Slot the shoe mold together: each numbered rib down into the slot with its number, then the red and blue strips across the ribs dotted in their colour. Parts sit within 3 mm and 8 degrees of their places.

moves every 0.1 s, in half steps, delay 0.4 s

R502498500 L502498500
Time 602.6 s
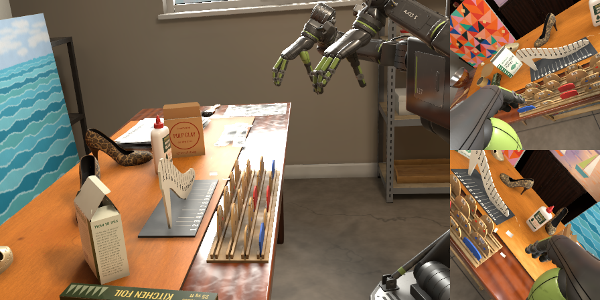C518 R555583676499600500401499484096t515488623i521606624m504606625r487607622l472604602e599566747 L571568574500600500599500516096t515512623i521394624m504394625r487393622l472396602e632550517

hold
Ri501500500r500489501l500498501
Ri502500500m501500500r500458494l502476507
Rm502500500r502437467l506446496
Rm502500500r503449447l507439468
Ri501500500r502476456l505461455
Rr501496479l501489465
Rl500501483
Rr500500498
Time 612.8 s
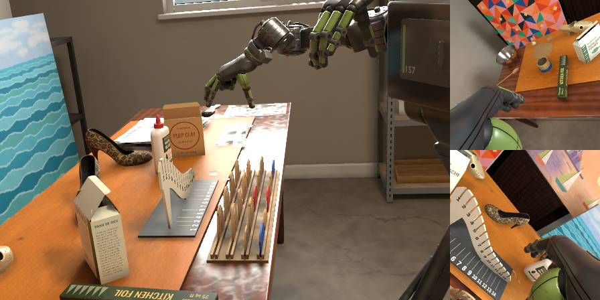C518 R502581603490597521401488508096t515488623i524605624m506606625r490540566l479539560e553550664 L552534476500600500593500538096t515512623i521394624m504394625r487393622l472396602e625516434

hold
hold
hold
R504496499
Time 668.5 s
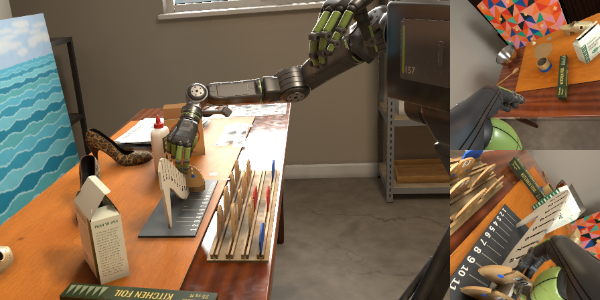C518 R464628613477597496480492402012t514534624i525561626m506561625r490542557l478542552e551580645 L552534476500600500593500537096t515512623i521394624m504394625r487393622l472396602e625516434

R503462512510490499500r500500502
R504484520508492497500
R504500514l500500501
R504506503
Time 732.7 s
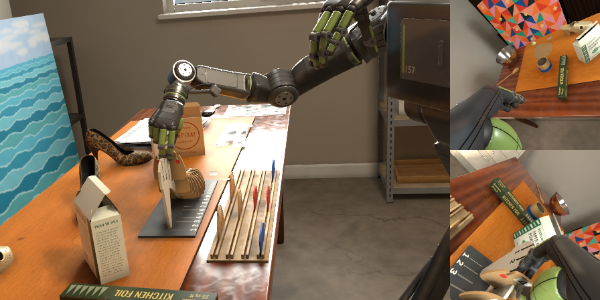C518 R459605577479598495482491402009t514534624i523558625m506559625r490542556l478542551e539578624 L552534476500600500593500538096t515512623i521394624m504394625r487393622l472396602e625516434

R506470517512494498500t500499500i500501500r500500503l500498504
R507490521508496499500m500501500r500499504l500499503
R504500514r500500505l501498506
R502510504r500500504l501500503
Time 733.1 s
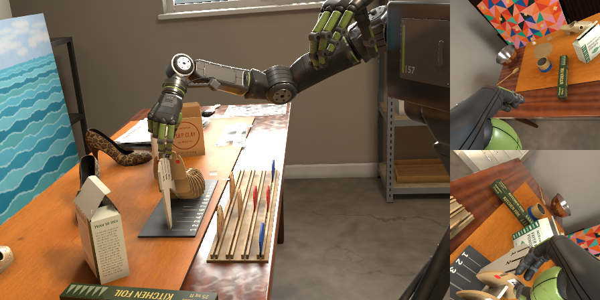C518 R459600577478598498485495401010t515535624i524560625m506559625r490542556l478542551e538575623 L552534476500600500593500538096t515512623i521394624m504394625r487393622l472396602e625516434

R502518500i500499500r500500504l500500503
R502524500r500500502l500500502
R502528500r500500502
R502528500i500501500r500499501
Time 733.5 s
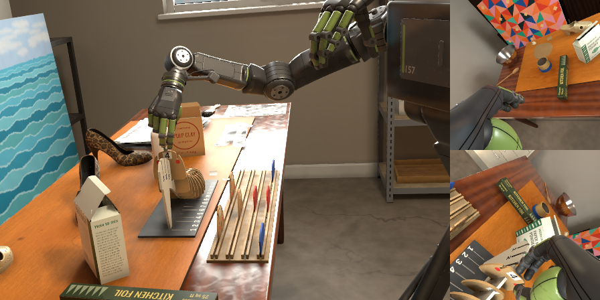C518 R459598580479598503487500401012t514534624i524561625m506560625r490542561l478540556e537573624 L553534476500600500593500538096t515512623i521394624m504394625r487393622l472396602e625516434

R502528502r500499501l501500501
R502522502r500499501
Rr500499501
R502506502i501502501l500499501
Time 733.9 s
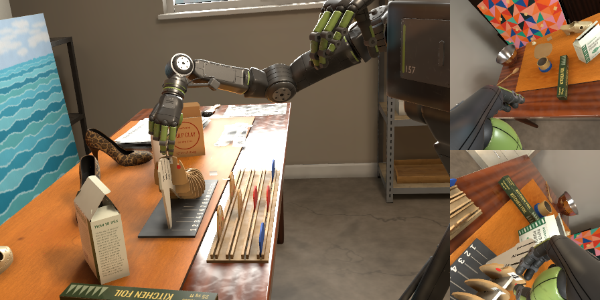C518 R459603580479598502487499401011t515534624i523559625m506560625r490542564l478540558e538574624 L553534476500600500593500538096t515512623i521394624m504394625r487393622l472396602e625516434

hold
Ri501503501
R506492499
R511470493
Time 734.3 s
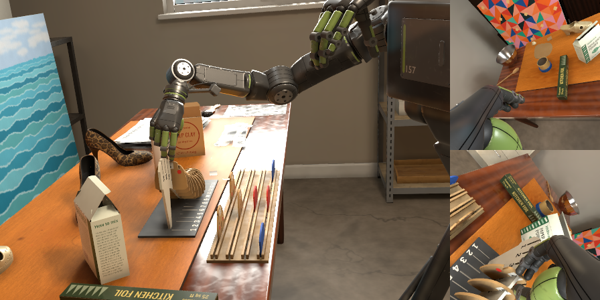C518 R459606580479598502487499401011t515534624i523559625m506560625r490540565l479540559e539576624 L553534476500600500593500538096t515512623i521394624m504394625r487393622l472396602e625516434

R520464483500514500500
R533486472500536502500i500499500
R542512464500550502500
R542524462498554502500r500500501
R538528463498554500500
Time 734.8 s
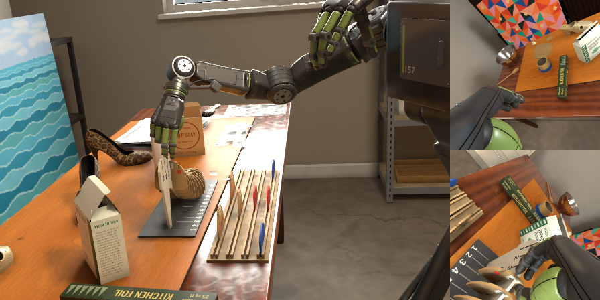C518 R460603578479598503486499401012t514534624i524562626m506560625r490540565l479539560e539576624 L552535476500600500593500538096t515512623i521394624m504394625r487393622l472396602e625516434

R536530463498556500500e529546476
R536528463498556502500
R536528463498556502500
R536528465498556502500
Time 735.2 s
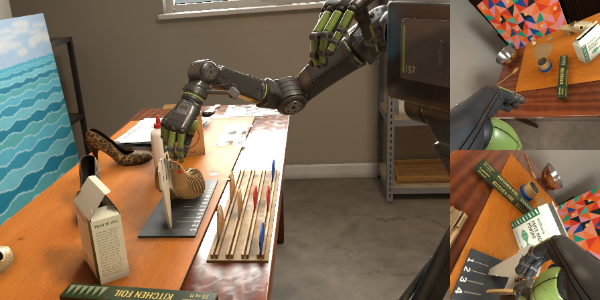C518 R468606571480597510451499413012t515534624i524561626m506560625r490540566l479539560e545585627 L553534476500600500593500538096t515512623i521394624m504394625r487393622l472396602e625516434

R536530465498556502500
R534530465500556502500
R532528466500554502500
R534528467498554502500
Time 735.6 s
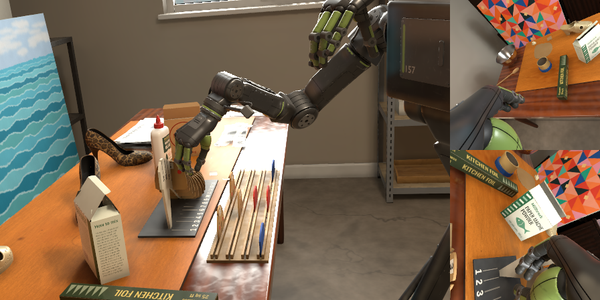C518 R476613564484597516420497440012t515534624i524561626m506560625r490540566l479539560e551594621 L552535476500600500593500538096t515512623i521394624m504394625r487393622l472396602e625516434

R536530467498556502500e509508442
R531530472500550502500e500498454
R522530481500540502500
R513524490498526500500
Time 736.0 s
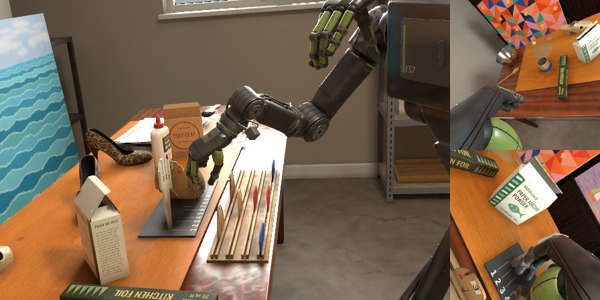C518 R483619556490597520403495477012t515534624i524561626m506560625r490540566l479539560e556601609 L553535476500600500593500538096t515512623i521394624m504394625r487393622l472396602e625516434

R508512497
R502502500500502500500
hold
hold
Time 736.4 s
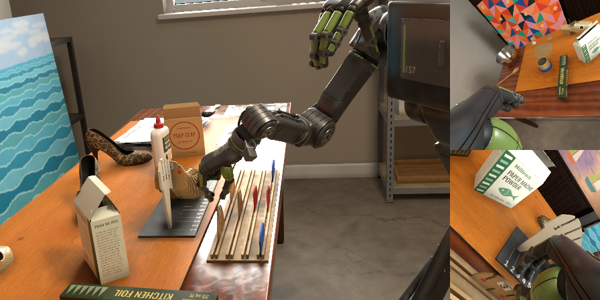C518 R489626550496598522401494511012t515534624i524561626m506560625r490540566l479539560e558602598 L553534476500600500593500538096t515512623i521394624m504394625r487393622l472396602e625516434

R501512504
R499528506
R501538506
R501536504t500504501i499494500m500496501
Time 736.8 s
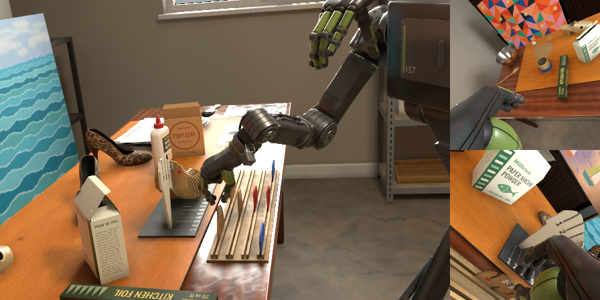C518 R490627550497598522401494514012t515534624i524561626m506560625r490540566l479539560e559602596 L553534476500600500593500537096t515512623i521394624m504394625r487393622l472396602e625516434

R502520502
Rt500505500i500494500m500496500
R502500502t500506500i500494500m500494500
R500494502t500506500
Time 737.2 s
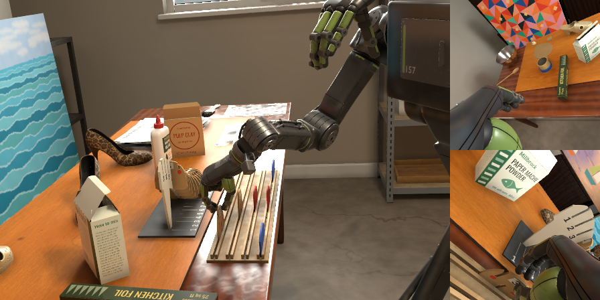C518 R489634551497598522401494514012t515534624i524561626m506560625r490540566l479539560e561604597 L553535476500600500593500538096t515512623i521394624m504394625r487393622l472396602e625516434

R500468502t500501499i500499499m500495499
R500438502t501507497i499496498m500499498r500500499
R500408502500494500500t502512495i498494497m500497497r500500497l501501498
R499392504500484500500t502516495i498493498m500496498e464472505
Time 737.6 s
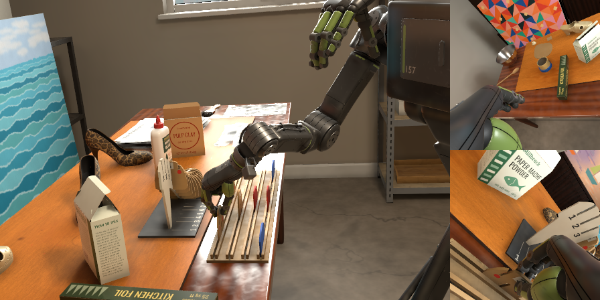C518 R489636551497598522401494514001t514538625i524554627m506555626r490540566l479539560e561604597 L553535476500600500593500538096t515512623i521394624m504394625r487393622l472396602e625516434

R493404509500468500500t502513495m500495497r500500497l501500497e465474525
R488424514500454500500t502513496m500494497r500500497l500500497
R480436519500446500500i498492497r500500497
R473438524498444500500m499494497r500500497l500500498
